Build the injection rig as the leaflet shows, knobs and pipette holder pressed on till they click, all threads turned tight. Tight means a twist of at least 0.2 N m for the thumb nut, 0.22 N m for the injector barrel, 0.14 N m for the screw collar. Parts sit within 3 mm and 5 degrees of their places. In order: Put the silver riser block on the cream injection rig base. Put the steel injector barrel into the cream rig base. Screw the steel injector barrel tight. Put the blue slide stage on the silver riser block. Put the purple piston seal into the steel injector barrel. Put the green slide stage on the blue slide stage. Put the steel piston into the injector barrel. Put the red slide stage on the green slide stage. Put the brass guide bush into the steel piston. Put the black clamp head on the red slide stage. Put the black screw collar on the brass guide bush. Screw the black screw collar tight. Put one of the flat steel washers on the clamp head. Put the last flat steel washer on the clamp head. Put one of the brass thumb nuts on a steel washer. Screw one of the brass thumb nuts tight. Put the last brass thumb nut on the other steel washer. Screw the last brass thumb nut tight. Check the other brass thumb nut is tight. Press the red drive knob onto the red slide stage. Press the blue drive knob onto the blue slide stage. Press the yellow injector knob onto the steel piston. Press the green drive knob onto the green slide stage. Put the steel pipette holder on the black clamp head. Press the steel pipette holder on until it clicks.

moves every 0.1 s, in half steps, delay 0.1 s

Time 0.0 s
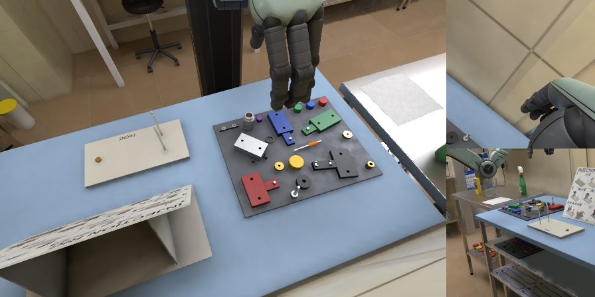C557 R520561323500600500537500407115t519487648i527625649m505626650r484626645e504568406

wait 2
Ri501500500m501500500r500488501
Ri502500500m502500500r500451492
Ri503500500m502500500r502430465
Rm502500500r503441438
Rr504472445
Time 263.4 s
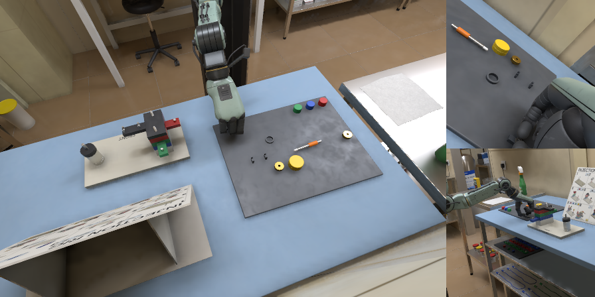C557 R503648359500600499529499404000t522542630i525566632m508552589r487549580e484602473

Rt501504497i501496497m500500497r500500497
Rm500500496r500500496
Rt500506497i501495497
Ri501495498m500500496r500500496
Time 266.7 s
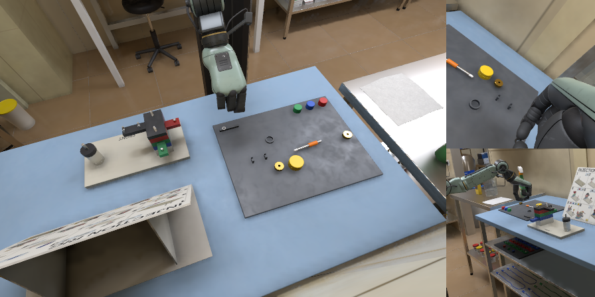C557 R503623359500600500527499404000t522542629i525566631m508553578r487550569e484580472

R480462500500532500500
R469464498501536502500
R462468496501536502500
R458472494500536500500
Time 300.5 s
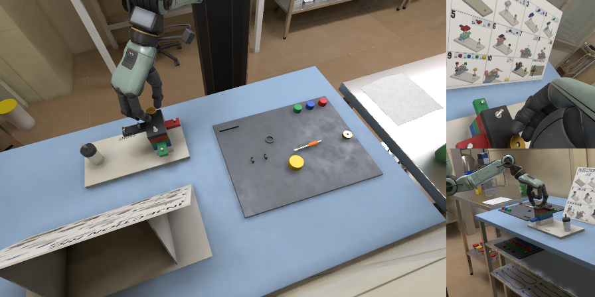C557 R448617353500600501452500412028t519532649i531580650m508580650r486549580e482579462

R498502501497442499500
R498500501499442498500
R498500501500442500500
R500500500500438500500
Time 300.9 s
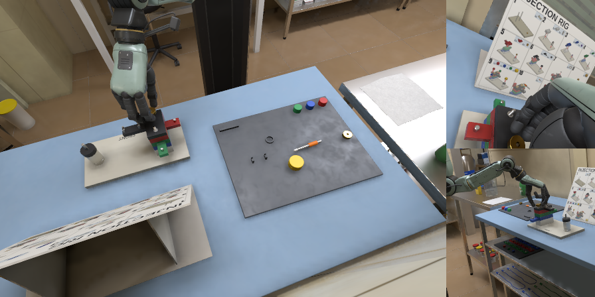C557 R448617353500600500495500400028t519532649i531580650m508580650r486549580e479579459

R500502500501434497500
R497500499501432497500
R497500499502428499500
R499500498502422499500
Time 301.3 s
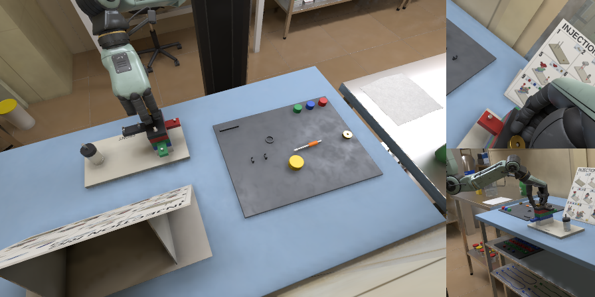C557 R448617353500600499546500411028t519532649i531580650m508580650r486549580e471577449

R500500500502418499500
R500500500502414499500
R499500498502412499500
R499498498502438499500
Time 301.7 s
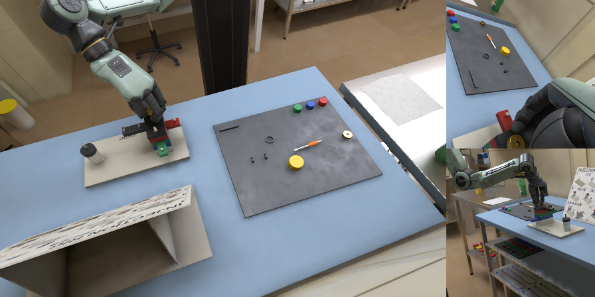C557 R448617353499600499590500456028t519532649i531580650m508580650r486549580e461570432

R500498500504474498500
hold
hold
Rt500502500i500498500m500499500
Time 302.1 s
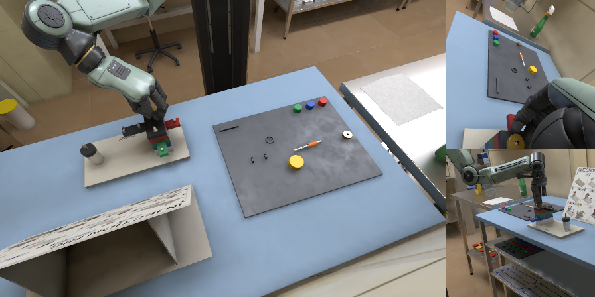C557 R448617352500600500597500475028t519532649i531580650m508580650r486549580e460568429

Rt500505500i500495500m500496500
Rt500506500i500494500m500495500
Rt500506500i500494500m500495500
Rt500503500i500499500m500495500
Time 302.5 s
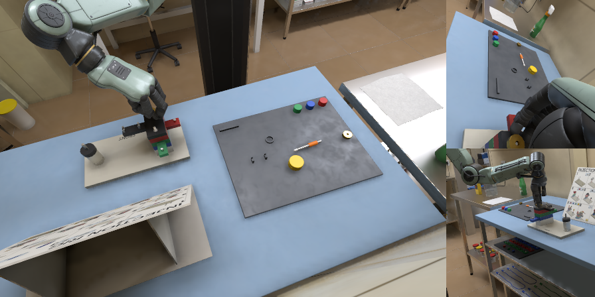C557 R448617352500600500597500475020t519537649i531576651m508576650r486549580e460568429

Rt500500499m500495500
Rm500495500
Rt501508498i499494498m500498498r500500499
Rt501515497i499491498m500496498r500500496
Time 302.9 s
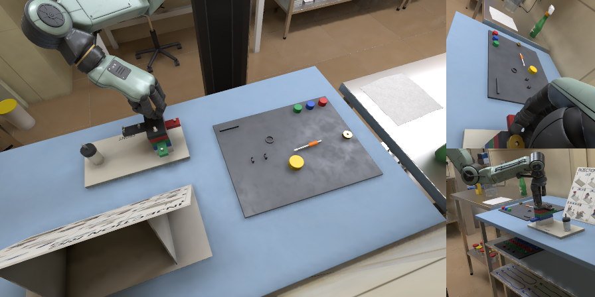C557 R448617352500600500597500475018t519536649i531576651m508572651r486549580e460568429

Rt501516496i499491497m500496497
R500498500500502500500i499491498r500500496
R500500500500528500500m500495497r500500497
R501500502500566500500t502514496r500500497
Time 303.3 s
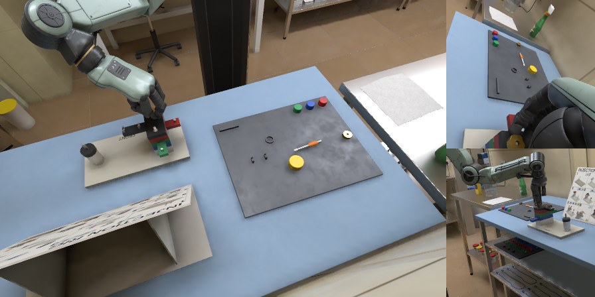C557 R448617352500600501596500471015t519539649i532574651m508572649r486549575e461569431

R501500502498586501500t502515496i498490497m500494498r500501497
R503500501498586501500t503517495m500493497r500501497
R503500501500582500500t503519494i497489496m499492497r500501497
R502500499500578500500r500501497
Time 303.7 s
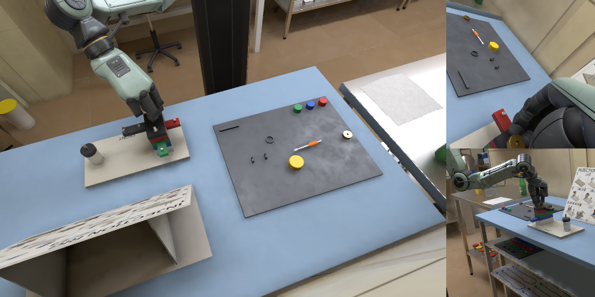C557 R448617353500600501561500421015t518539649i532574651m508572649r486550571e470576447

R502500499499572503500t504519494r500501497
R503500501499570503500r500501498
R502500499498566501500
R502500499498562501500
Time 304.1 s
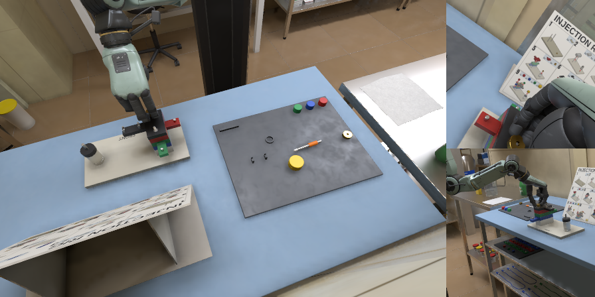C557 R448617353501600501510501401015t519539649i531574650m507571649r486551568e478579458

R502500499499560503500
R502500499501558502500
R502500499500558500500
R502500499498560501500
